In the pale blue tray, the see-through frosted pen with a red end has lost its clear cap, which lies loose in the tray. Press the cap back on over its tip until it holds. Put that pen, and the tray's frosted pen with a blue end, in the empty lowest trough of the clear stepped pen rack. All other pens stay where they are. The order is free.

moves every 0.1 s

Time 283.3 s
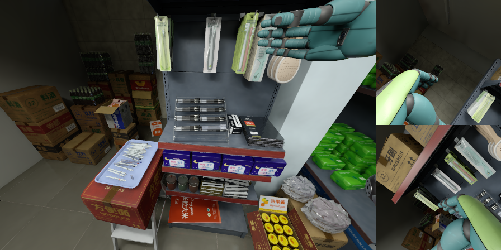C533 R537493320405502531531499595096t515488623i521606624m504606625r487607622l472604602e615568288 L393508304564504576570537439096t515512623i521394624m504394625r487393622l472396602e374602260

hold
Lm500502500
Li498500500m500519499r500511501l500502501
Li496500500m500544485r500542494l502524507
Li495500500m501554462r502563467l506554496
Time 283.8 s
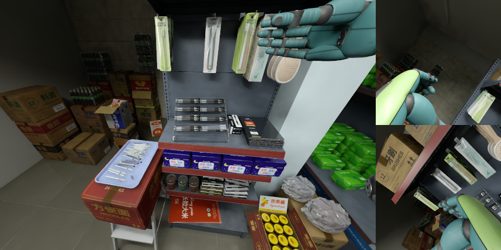C533 R537493320405502531531499595096t515488623i521606624m504606625r487607622l472604602e615568288 L393508304564504576570537439085t515512623i518395624m504430616r487425619l473413608e374602260

Lm502539457r503549448l507560468
Li498500500m502516471l505536455
Lm501503489l501509466
Lm500501494l500499485
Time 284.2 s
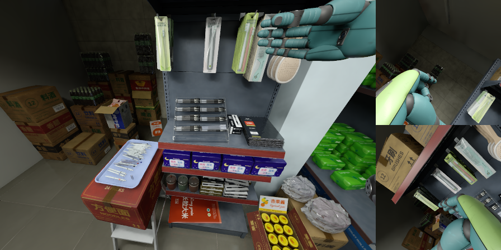C533 R537493320405502531531499595096t515488623i521606624m504606625r487607622l472604602e615568288 L393508304564504576570537439072t515512623i515395624m506456579r490461571l479462563e374602260

Lm500500495r500499495
Rm500498500 Ll500500497
Ri498500500m500481499r500489501l500498501 Lr500500498
Ri496500500m500456485r500458494l502476507 Lr500500499
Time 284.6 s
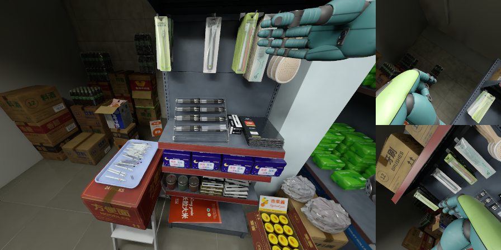C533 R537493320405502531531499595096t515488623i520606624m504592625r487598623l472602604e615568288 L393508304564504576570537439072t515512623i515394624m506456574r490460567l478461560e374602260

Ri495500500m502446462r502437467l506446496
Rm502461457r503451448l507440468
Ri498500500m502484471l505464455
Rl501491466
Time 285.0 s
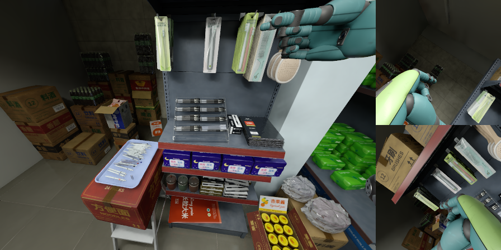C533 R537493320405502531531499595071t515488623i516605624m506544580r490539572l479537569e615568288 L393508304564504576570537439072t515512623i515394624m506456574r490460566l478461559e374602260

Rm500499494l500501485
Ri500499500m500500495r500501495l500501494
R498505500498499500500t500503501i500497501 L500504503499501501500t500498501i500502501
R494512500495499501500t500510503i500490503m500500497r500500496l500500498 L501511508498501504500t500493502i500507502m500500499r500500499l501499499
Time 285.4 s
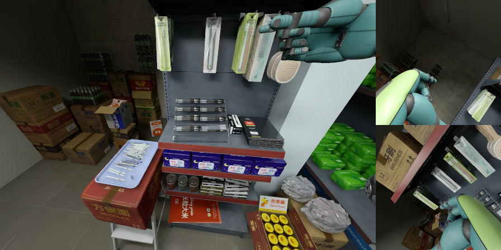C533 R537494320405503530530501595069t515490624i515603625m506544574r490540566l479539560e615568288 L394510305565505576569537438070t515511623i515396624m506456574r490460566l478461559e375602260

R487523501491498501500t500504501i500496501m501500500r500500499l501500500 L502523515496502507500t500495501i500504501m500501500r499500500l501500500
R481535502486496502500i500497501m500500501 L502535523493504511500t500494500i500504500m500500501r500500501
R478542502483495502500t500502501i500496501m500500499r500501499l500500499 L503541528492505513500t500491500i500506499m500500501r500500501l500500501
R476545502482495502500t500502500i500503499m499500500r500501500l499500500 L503543529491505513500t500498501i500498499m500500499r500499500
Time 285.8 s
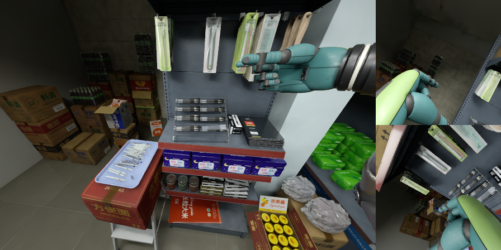C533 R529508320403505525525519595062t515493625i515596627m506543574r490540566l479539559e613574289 L395523314567521571560541431057t515503625i515406627m506457575r490460566l479461559e379610258

R476544502483495502500t500507500i500498499l500500501 L503542528491505513500t500496501i500502500m500500497r500500497l500499498
R476544502483495502500t500509500i500495499m500500501r500500501l500500501 L503543529492505514500t500503499i500499499m500499500r500500499l501500500
R477544502482495502500t500507499 L504543529492505514500t500495499i500506499m500500501r500500501l500500501
R477544502482495502500t500504496i500498497 L504543529491505513500t500494499i500508499
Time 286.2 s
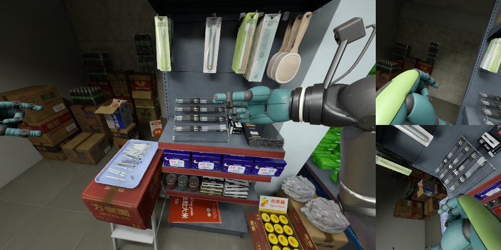C533 R518529321401507514516548586048t515504625i516590626m506543574r490540566l478539560e608584289 L396546328565546561544542421051t515499625i515410625m506456574r490460566l479461560e383615254

R477544502483495501500t500506491i500494490 L504543529491505513500t500492499i500511500
R477545502483495501500t500510484i500490483 L504543529492505514500t500491499i500512500
R476546502482495502500t501509485i501490484 L504544529492505514500t500490500i500512500
R476546502482495502500t500506494i500496496 L504544530491504514500t500489500i500512500
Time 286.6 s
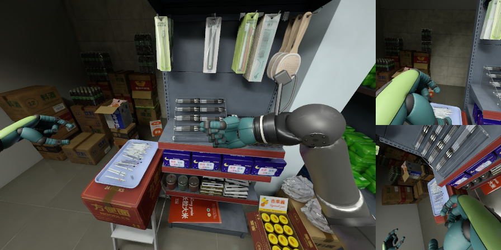C533 R507550321400507505508569571031t516515608i516578609m506543574r490540566l478539560e603595288 L398566340558566548529539412032t515487624i515425626m506457574r490460566l478461560e383616251

R476545502482495502500t500504498i500498500m500500499r500500499l501500499 L504544530491504514500t500490500i500512500
R477545502482495502500t500501498i500499498m501500500r499500500l501500500 L504543529492505513500t500491500i500512500
R477546502483495502500t501506498i501493497m500500501 L505543529492505513500t500490500i500513500
R476547502482495502500t501505499i500501500m500500501 L505544530492505514500t500493500i500506500e498493510
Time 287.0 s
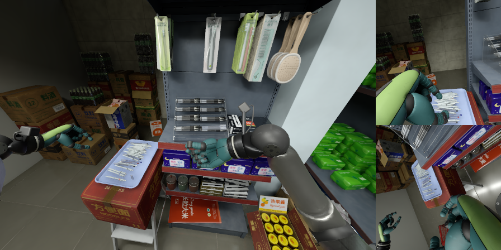C533 R497569322400503496501586551024t516520607i516574608m506543575r490540566l479539560e597606284 L399586353545582534514531406012t515475625i515440626m506457574r490460566l478461560e380614252

R476546502482495501500t500504499i500498499m500500499r500500499l500500499 L505544530492504514500i501507500e499493514
R477545501483496501500t500500499i501497499m500500499r501500500l500501500 L505544530492504514500t500495500i501506500e500493517
R478544501483496502500t500501500i501494499l500501500 L505543529492505513500t500495500i501507500
R476545501482495502500i500495500l500500501 L505543529492505513500t500495500i501506499
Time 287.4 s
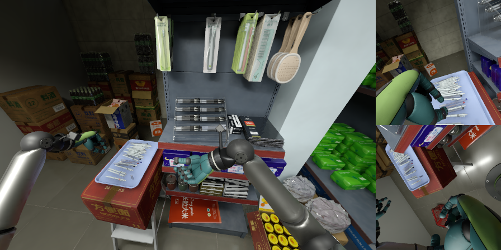C532 R486589322401498488495597525020t517522606i517570607m506543574r490540566l479540560e590616280 L401606366529594520501520402003t515469625i517447626m506457574r490460566l478461560e380611259

R476545502483495501500t500504500i500497500 L505543530492504514500t500494500
R477545501483496501500t500501500i500499500 L506543530492504514500t500494500
R481538501486496501500t500502499i500497499r500500499l500500499 L506543530492505513500t500494500
R487526501490497501500t500501500i500499500r499500500 L506542529493505513500t500494500
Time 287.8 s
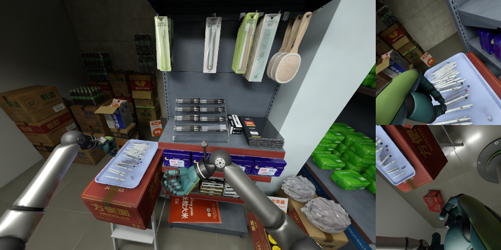C533 R477606323402492482492600502015t517525606i517567607m506543574r490540566l478539560e581622277 L402626378510599505491506401000t515463625i517449625m506457574r490460566l478461560e385609271

R493515500494499501500i500498500 L506535524494504511500t500494500
Rt501504499i501496499m500500498r500500498l501500498 L504523516496502508500t500497499i500502499
Rt501501500i500501500m500500501r500500501l501500500 L502512509498501504500t500494498i500505498m500500498r500500498l501500498
Rm500500501r500500501 Lm500500497r500500497
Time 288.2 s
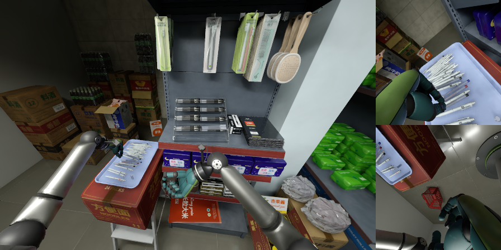C533 R476609323402491483491600498013t517527606i518566607m506543574r490540566l479539559e580624276 L403636384500600499488499401000t515460625i517449625m506457573r490460565l479461559e391608279

R500500501 Lm500500497r500500497l500500497
Li501505499m500500497r500500497
Lm500500497l500500498
L501503502r500499498l500499498
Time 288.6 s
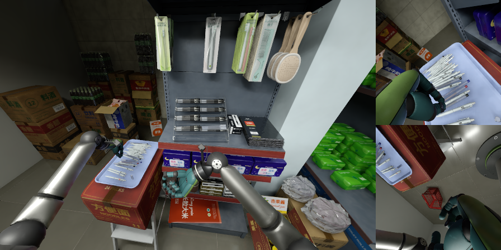C533 R476609323402491483491600499014t517527606i517568607m506543574r490540566l479539559e580623276 L403635384500600500488500401000t515460625i517449626m506456569r490460562l478460556e391608279

L503507504
L506513509t501496498
L510521513
L513526516i501504498
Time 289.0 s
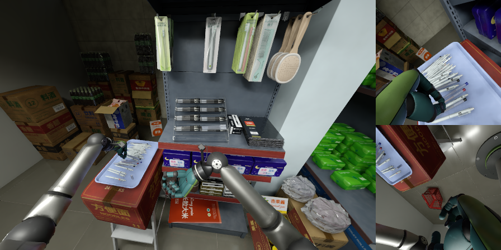C533 R476609323402491483491600499014t517527606i517568607m506543574r490540566l479539559e579623276 L406643389501600499488500401000t515461624i517450625m506457568r490459561l478460555e395609282

L514529517i501504499
L514529517
L513528517501501501500
L510521513
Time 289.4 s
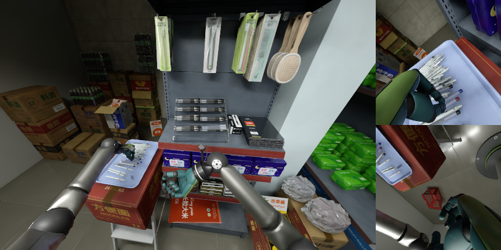C533 R476609323402491483491600499014t517527606i517568607m506543574r490540566l479539559e579623276 L411654395500600500487500401000t515461624i518450625m506457568r490459561l478460555e404610288

L507514508t500496499i500503499
L504507504
hold
L500500500
hold
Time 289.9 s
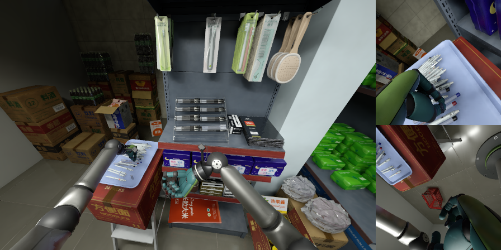C533 R476609323402491483491600499014t517527606i517568607m506543574r490540566l479539559e579623276 L413658398500600500487500401000t515461624i517450625m506457568r490459561l478460555e406611290

hold
L501503499
L503509498
L504512498
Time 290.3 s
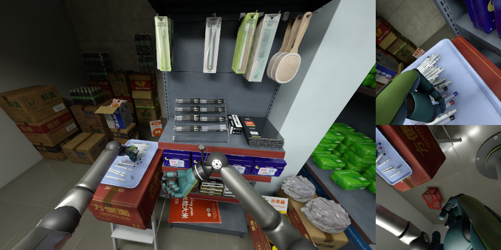C533 R476609323402491483491600499014t517527606i517568607m506543574r490540566l479539559e580623276 L414660397500600500487500401000t515461624i517450625m506457568r490459561l478460555e407611289

L502511498
L500509499t501496498
L500507500i501502499
L501505500
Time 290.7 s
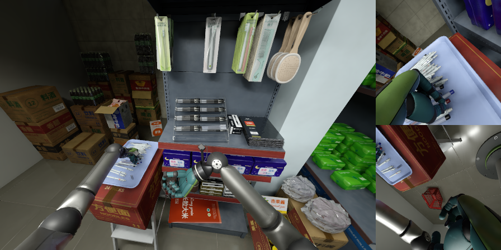C533 R476609323402491483491600499014t517527606i517568607m506543574r490540566l479539559e579623276 L414663397500600500487500401000t515462624i518451625m506457568r490459561l478460555e408612289

L500505500
L500505499t500495499
R500500500 Lt500492498i500503499
L500504499t501491497i500504498
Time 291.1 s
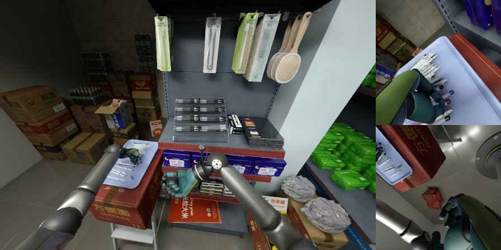C533 R476609323402491483491600499014t517527606i517568607m506543574r490540566l479539559e579623276 L415664397500600501487501401000t515463624i518452624m506457568r490459561l478460555e408612289

Lt501490497
hold
hold
Li500504498
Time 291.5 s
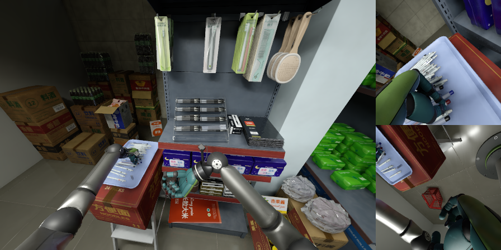C533 R476609323402491483491600499014t517527606i517568607m506543574r490540566l479539559e579623276 L415664397500600501487501401000t514463624i518453624m506457568r490459561l478460555e408612289

hold
Lt502489498
L501504499
L506504498i501505498
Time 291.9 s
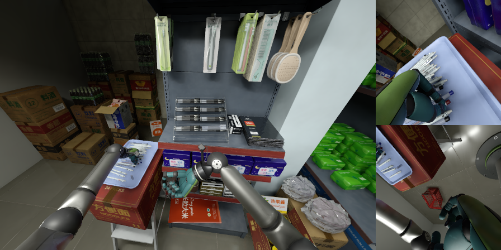C532 R476609323402491483491600499014t517527606i517568607m506543574r490540566l479539559e579623276 L415664397500600501487501401000t514463625i517453624m506457568r490459561l478460555e408612289

L511504497t502488497
L516504497t502487497i501506498
L519504497
L520504496
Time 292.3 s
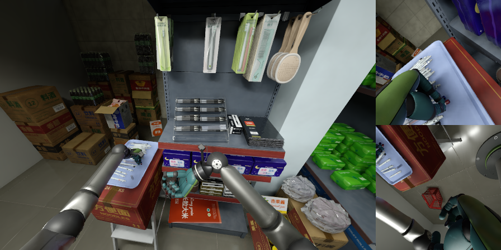C532 R476609323402491483491600499014t517527606i517568607m506543574r490540566l479539559e580623276 L422664396500600501487501401000t514461625i517452625m506457568r490459561l478460555e410614288

L520504496
L516504497
L511504498
L506502498
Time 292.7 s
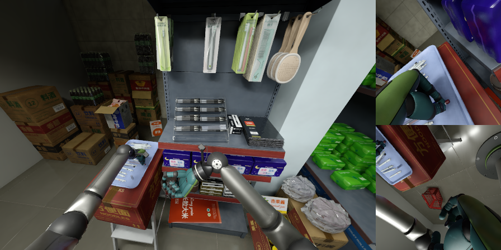C532 R476609323402491483491600499014t517527606i517568607m506543574r490540566l479539559e579623276 L427664396500600501487501401000t514461625i517452625m506457568r490459561l478460555e412616288

L503499498
L500494499
L498489500
L496487501t501497499i499498500m500500502r500500502l501501502
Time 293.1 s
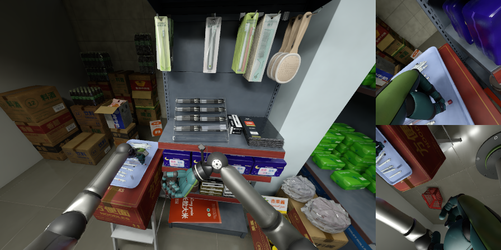C533 R476609323402491483491600499014t517527606i517568607m506543574r490540566l479539559e580623276 L427660395500600500487500401000t514461625i517451625m506457568r490459561l478460555e411616288

L495488501i500498500m500500504r500501503l501501503
L496492501m500500504r500501503
Lt501496499m500500503r500500502l500500502
Lm500500502r500500502
L500500500l500500501
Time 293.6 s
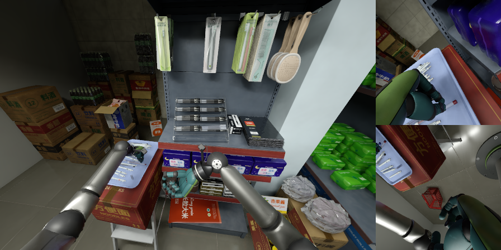C533 R476609323402491483491600499014t517527606i517568607m506543574r490540566l479539559e579623276 L426658395500600500487500401000t514461625i517450625m506457574r490460565l479461559e410614288

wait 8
Lt501497499
hold
Li500498500
Lt501501500i499491502
Lt500517503i498480504
Lt499536501i498460502
Lt501543498i499453498
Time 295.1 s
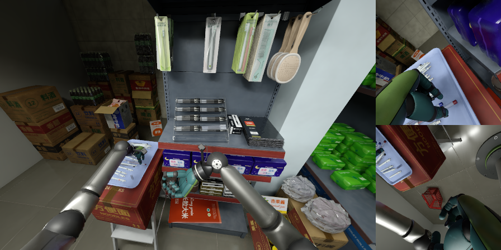C533 R476609323402491483491600499014t517527606i517568607m506543574r490540566l479539559e580623276 L426658395500600500487500401020t514479628i515430629m506457574r490460566l479461559e410614288

Lt502531496
Lt501518496
Li500492498
Li500495498
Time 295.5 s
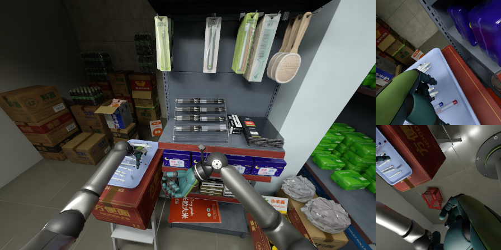C533 R476609323402491483491600499014t517527606i517568607m506543574r490540566l479539559e580623276 L426658395500600500487500401069t515511623i515398625m506457574r490460566l479461559e410614288

Lt500498501i500502501
Lt500491501i500510501
Lt500488501i500515499
L499501500500501500500t500488501i500512495
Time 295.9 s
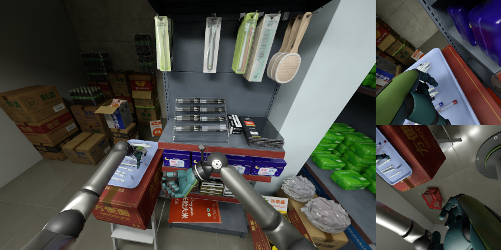C533 R476609323402491483491600499014t517527606i517568607m506543574r490540566l479539559e580623276 L426658395500600500487500401058t515505624i515407625m506457574r490460566l479461559e410614288

Li500511488
L500501500i501512484
L501501500t500499497i501511488
L500502500500501500500t500495493i501510495
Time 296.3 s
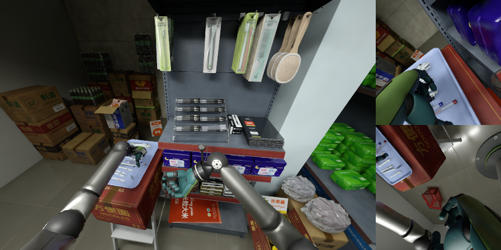C533 R476609323402491483491600499014t517527606i517568607m506543574r490540566l479539559e580623276 L426658395500600500486500401041t515496625i516424608m506457574r490460566l479461559e410614288

L500503500t500490485i501510499
L500503500t500489484i501511500
L501503500t501490488i501505500
L500503500500501500500t501491495i500504500
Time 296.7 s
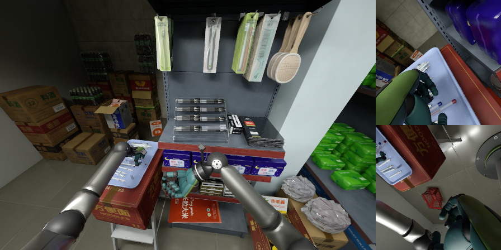C533 R476609323402491483491600499014t517527606i517568607m506543574r490540566l479539559e580623276 L426659395500600500485500401022t516483608i518436608m506457574r490460566l479461559e410615288

L500503500t501490499
L500504500t501490500
L500505500500501500500t501495500i500501500
L500505500t500498498i501506497m500500499r500500499l500500499
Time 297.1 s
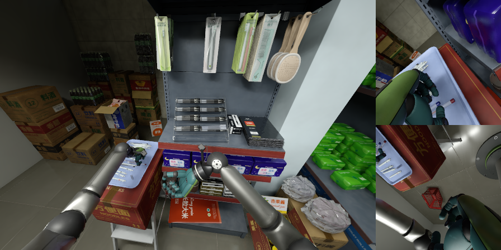C533 R476609323402491483491600499014t517527606i517568607m506543574r490540566l479539559e580623276 L426661395500600500484500401010t517472607i518437608m506457574r490460566l479461559e410615288

L500504500t501500500i500501500m500500501r500500501l500500501
L500505500t500500499i500501500m500500501r500500501l500500501
L499506500500501500500t501494498i501504498m500500498r500500498l500500499
L499506500t500498500i500498500m500499500r499500500l501500500
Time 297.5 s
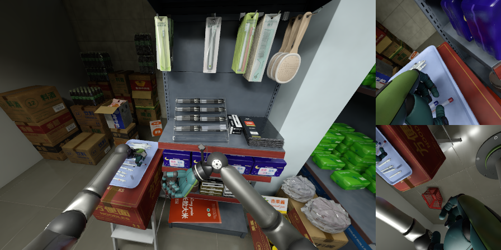C533 R476609323402491483491600499014t517527606i517568607m506543574r490540566l479539559e580623276 L426663395500600500483500401006t518470605i518441607m506457574r490460566l478461559e411615288

L500506500t500499501i499497501
Li499496502m500500502r500500501l500500501
hold
hold
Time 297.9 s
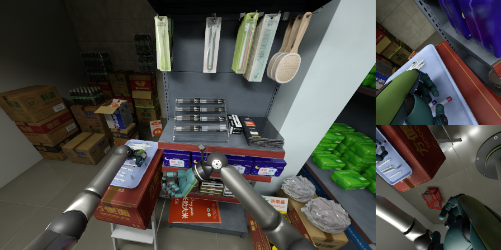C533 R476609323402491483491600499014t517527606i517568607m506543574r490540566l479539559e580623276 L426665396500600500483500402007t518469606i518437608m506457575r490460566l478461560e411615288

L500503500
L500507500
L501509500
L501509500
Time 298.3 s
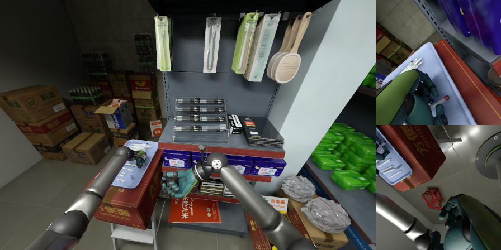C533 R476609323402491483491600499014t517527606i517568607m506543574r490540566l479539559e580623276 L426668396500600500483500402007t518469606i518437608m506457575r490460566l478461560e412616288

L500507500
L500506500
L500504500
hold
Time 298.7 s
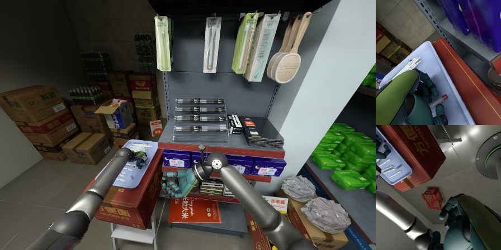C533 R476609323402491483491600499014t517527606i517568607m506543574r490540566l479539559e579623276 L426670396500600501483501402007t518469606i518438607m506457575r490460566l478461560e413616288

Lt500497500i500502501
Lt500495500i500504501
hold
Lt500497500i501505500
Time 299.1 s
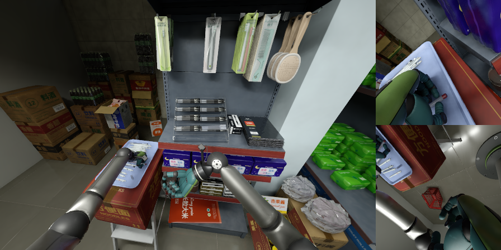C533 R476609323402491483491600499014t517527606i517568607m506543574r490540566l479539559e580623276 L426669396500600501483501402001t518465606i518441608m506457575r490460566l478461560e413616288

Li501505500
Lt500499500i501505500
Lt500501499i500500499m500500499
Lt500498497i500502498m500500497r500500498l501500498
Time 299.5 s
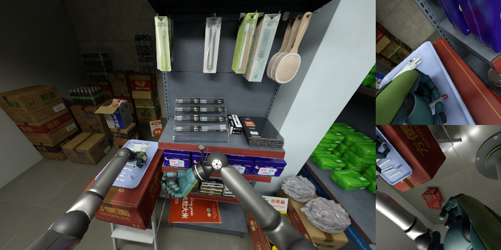C533 R476609323402491483491600499014t517527606i517568607m506543574r490540566l479539559e580623276 L426669396500600501483501402000t518465607i519444608m506457574r490460566l478461560e413616288

Lt501497497r500500497
Lt500496498i500503499m500500497r500500497l501500497
Lm500500497r500500497
Lm500500497r500500497l501500498
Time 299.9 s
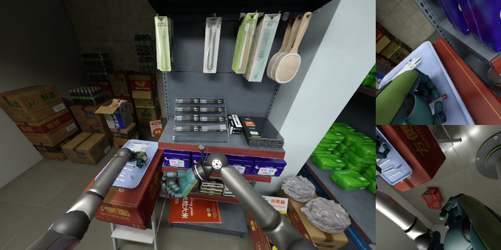C533 R476609323402491483491600499014t517527606i517568607m506543574r490540566l479539559e580623276 L426670396500600501483501402000t517464605i519444606m507456570r490460563l479461557e413616288

Lt501497499m500500497r500500497l500500498
Lm500500497r500500497l500500498
Li501503499m500500497l500500498
Lm500500497r500499497l500499498
